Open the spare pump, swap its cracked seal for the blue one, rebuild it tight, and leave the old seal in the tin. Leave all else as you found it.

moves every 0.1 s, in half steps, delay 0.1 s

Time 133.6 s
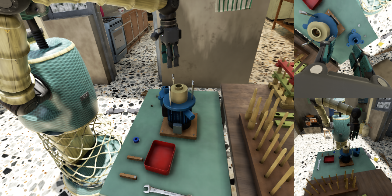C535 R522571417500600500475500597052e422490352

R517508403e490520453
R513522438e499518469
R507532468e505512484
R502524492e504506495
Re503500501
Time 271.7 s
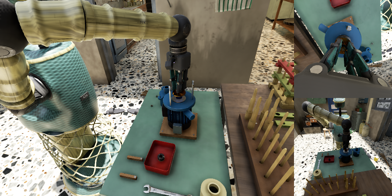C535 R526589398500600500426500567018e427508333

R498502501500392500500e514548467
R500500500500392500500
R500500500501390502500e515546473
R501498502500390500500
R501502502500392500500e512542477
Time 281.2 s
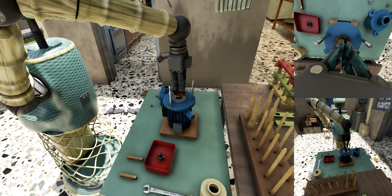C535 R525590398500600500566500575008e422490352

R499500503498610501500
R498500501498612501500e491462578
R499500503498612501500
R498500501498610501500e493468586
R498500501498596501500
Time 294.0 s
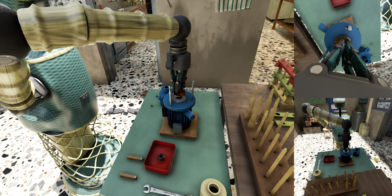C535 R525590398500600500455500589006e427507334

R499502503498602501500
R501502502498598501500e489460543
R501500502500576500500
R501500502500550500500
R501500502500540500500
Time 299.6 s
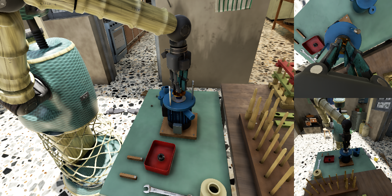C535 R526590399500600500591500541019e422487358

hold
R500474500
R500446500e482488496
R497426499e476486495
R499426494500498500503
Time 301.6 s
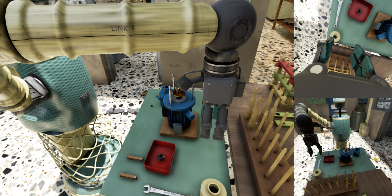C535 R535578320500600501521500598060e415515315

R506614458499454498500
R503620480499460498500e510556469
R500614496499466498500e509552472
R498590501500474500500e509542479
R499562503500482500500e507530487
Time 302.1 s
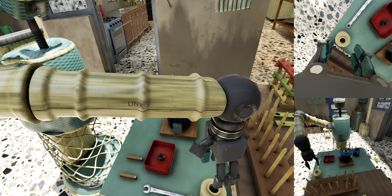C535 R536609311500600501482499598060e418529307

R501530502499492498500
R499508503
hold
hold
R505518502498498501494
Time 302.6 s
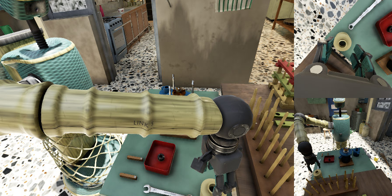C535 R536614311500600500477500597060e418531306

R508538502498496501492
R508550502
R504550503e510526494
R501542502
R501530502
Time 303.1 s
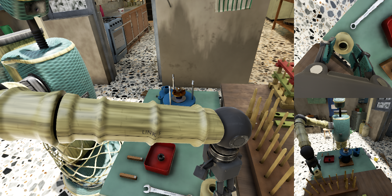C535 R537625311500600499475500597052e421536306

R501518502
R498508501
hold
hold
R501498502500500500476
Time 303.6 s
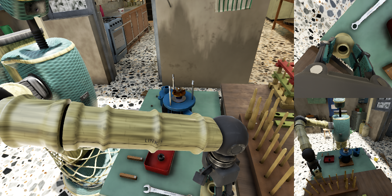C535 R537629311500600499475501597052e422537306

hold
hold
hold
hold
R500500500500500500493
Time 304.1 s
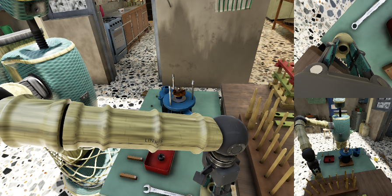C535 R537629311500600499475501597032e422537306

R500500500500500500504
hold
hold
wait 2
R501472502
R501438502
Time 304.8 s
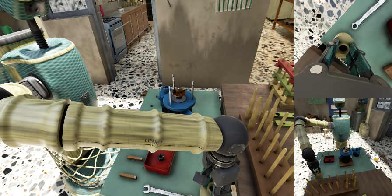C535 R537627311500600500475500597032e422536306

R499402503e486464508
R501380502e485460511
R502372499e485456515
R503368501e488454520
R500370504501500502500
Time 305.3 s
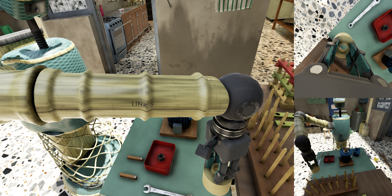C535 R537596311500600500475500597032e418525310

R499370507
R498372522e496454530
R495382544e494454531
R492402571e493454533
R487422596e493454536
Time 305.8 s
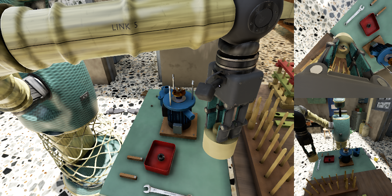C535 R536564321500600500475500597032e416512318

R485450616e492456534
R485474625e493462532
R484492628e497468531
R484498631e501470534
R481500630e503472535
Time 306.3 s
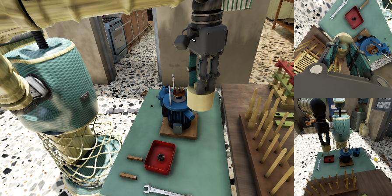C535 R532557354500600499475500597032e414501328

R482500632e506472540
R483500629e510474543
R484500628e515476547
R485502616e514478545
R486508602e515484540
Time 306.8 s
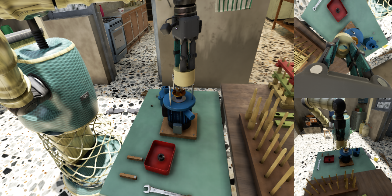C535 R527557388500600499475500597032e417494340

R491524569e513494523
R495546540e513506507
R499562514e513514495
R499570503e513518490
R500566500e512518489
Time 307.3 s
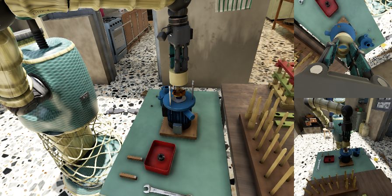C535 R526570399499600500475500597032e421495342

R500554500e511516491
R498530501
hold
hold
hold
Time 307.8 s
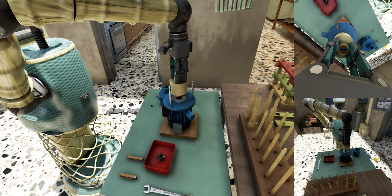C535 R525577399500600500475500597032e422498341

R502500499
R502502499
R500506500
R500508500
R500510500
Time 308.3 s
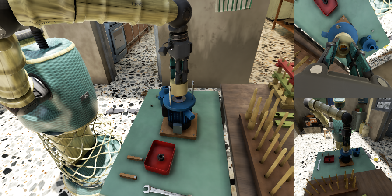C535 R526579398500600500475500597032e423498341

R500510500
R498510501
R498510501
R500510500
R500508500
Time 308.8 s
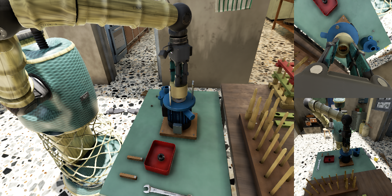C535 R526582398500600500475500597032e423499341

R500508500
R498508501
R501510502
R501510502
R501510502
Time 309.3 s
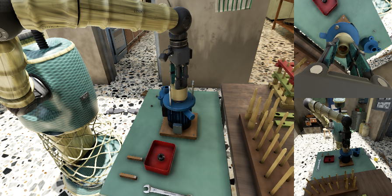C535 R526585398499600500475500597032e424499341

R498510501
R498510501
R500508500e503506494
R500510500e503508494
R500510500e503504496
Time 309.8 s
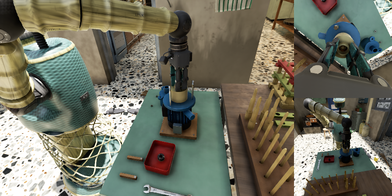C535 R526587398500600500475500597032e425500340

R498510501e503504498
R500498500
R500498500
hold
hold
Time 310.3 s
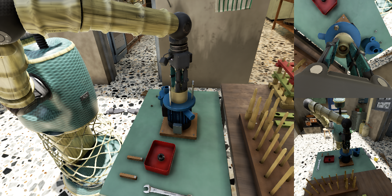C535 R526588398500600500475500597032e425501340

hold
hold
R500500500500500500519
hold
hold
hold
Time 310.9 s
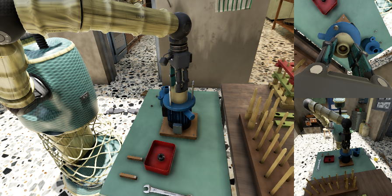C535 R526588398500600500475500597051e425501340

hold
hold
R501476502
R501450502
R497432504
R497430511499500498503e484480512
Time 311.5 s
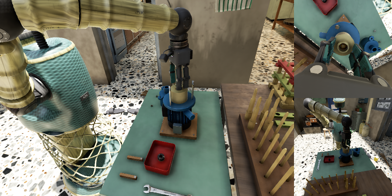C535 R526581399500600500475500597051e423497341

R495448528
R491470549500500500504
R487486579
R481496602500500500503e516482553
R478504616e522484559
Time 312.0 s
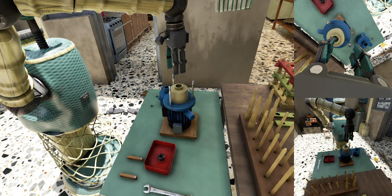C535 R523571412500600500475500597058e423492351

R476512617e523486561
R477530607e526494559
R481554593501500502503
R487582571
R491602549e539522529
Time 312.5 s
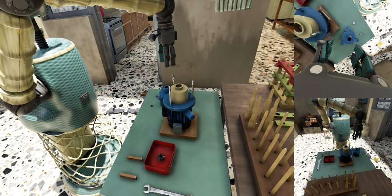C535 R517580441499600499475501597062e431491366

R493610529502500499500e538530515
R496608514e537532509
R497586504e528528505
R500560500e520520503
R499530498e510510501
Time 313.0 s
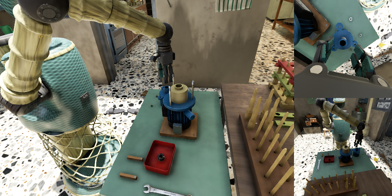C535 R516606446500600500475500597062e439499369

Re503502501
hold
hold
R501518502500500500492
R501538502500500500490
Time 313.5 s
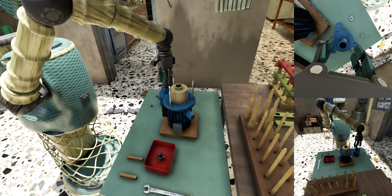C535 R516610446500600500475500597061e440499370

R500550500e518518504
R500550500e519520501
R499540498e515516503
R500530500e509510504
R498518501e506506503
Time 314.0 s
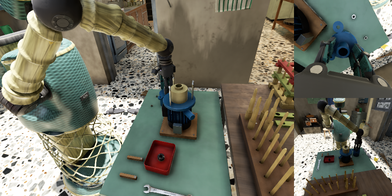C535 R516622446500600500475500597052e444504371

R498510501e503504501
Re500502500
hold
R500498500500500500460
R500500500500500500460
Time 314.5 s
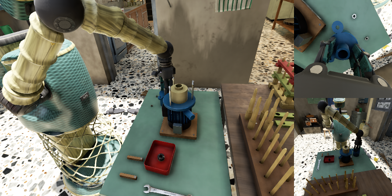C535 R516623446500600500475500597051e445504371

R500500500500500500460
R500500500500500500462
hold
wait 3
R500472500
R501442502
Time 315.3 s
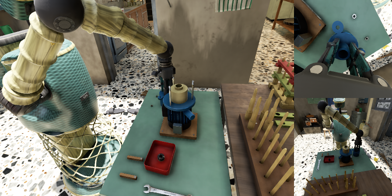C535 R516623446499600500475500597031e444504371

R501402502e466464489
R498370501e459458484
R502360499e455456486
R500364500e457460492
R503366501e459464496
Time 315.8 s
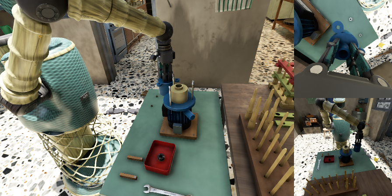C535 R516595446499600500475500597031e434494368

R502364499e461466499
R504364486e460468495
R505370472e464472488
R510386448e467480477
R515406428e470490466
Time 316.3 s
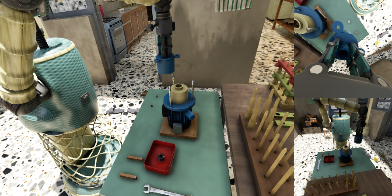C535 R517561442499600500475500597031e424486365

R519434402e475500452
R523460386e478508441
R525480376e481516437
R522492380e485520440
R518500401
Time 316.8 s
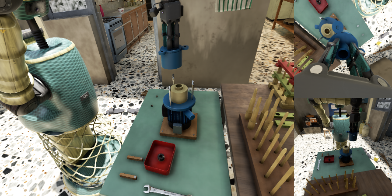C535 R523550413499600500475500597031e419489350

R514508423
R507530455
R504550479
R502564495e511520482
R498564501e514520483
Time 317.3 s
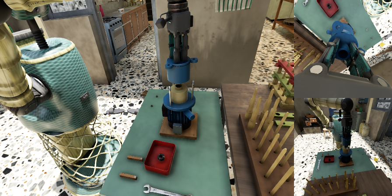C535 R526559398500600500475500597031e419494343

R497556502e512516489
R497544502
R498522501
hold
hold
